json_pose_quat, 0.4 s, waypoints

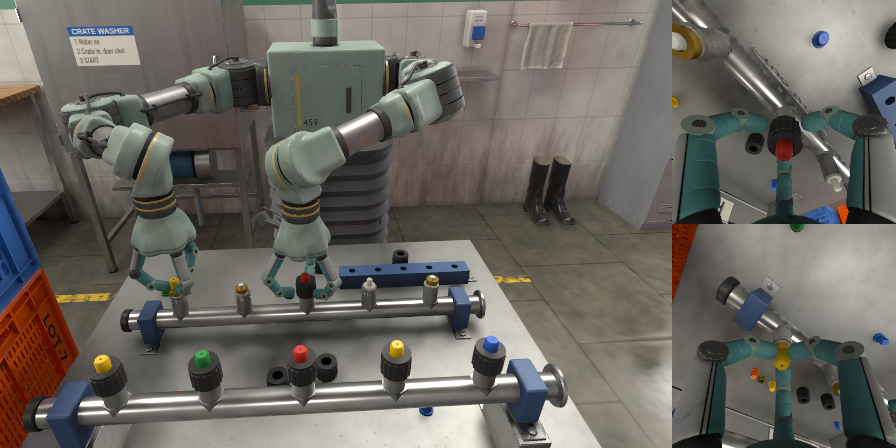R 550 -280 105, 0 0 -100, -15 99 0, 14, tips 0 -17 133, 12 7 133, -14 7 133. L 552 -62 88, 0 0 -100, -98 18 0, 39, tips 0 29 132, 23 -14 132, -24 -13 133. Base. Camera 1141 -34 549, -87 4 -49, 5 100 -1
{"right": {"position": [0.550, -0.280, 0.105], "rotation": [0.001, 0.077, -0.997, -0.001], "gripper": 0.014, "thumb": [0.000, -0.017, 0.133], "index": [0.012, 0.007, 0.133], "middle": [-0.014, 0.007, 0.133]}, "left": {"position": [0.552, -0.062, 0.088], "rotation": [0.000, 0.642, -0.767, 0.000], "gripper": 0.039, "thumb": [0.000, 0.029, 0.132], "index": [0.023, -0.014, 0.132], "middle": [-0.024, -0.013, 0.133]}, "base": [0.000, 0.000, 0.000]}

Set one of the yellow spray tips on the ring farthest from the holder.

{"right": {"position": [0.550, -0.280, 0.104], "gripper": 0.000, "thumb": [0.000, -0.009, 0.128], "index": [0.001, 0.001, 0.125], "middle": [-0.003, 0.000, 0.125]}, "left": {"position": [0.552, -0.061, 0.087], "rotation": [0.000, 0.917, -0.399, -0.001], "gripper": 0.041, "thumb": [0.000, 0.029, 0.133], "index": [0.024, -0.015, 0.132], "middle": [-0.025, -0.015, 0.133]}}
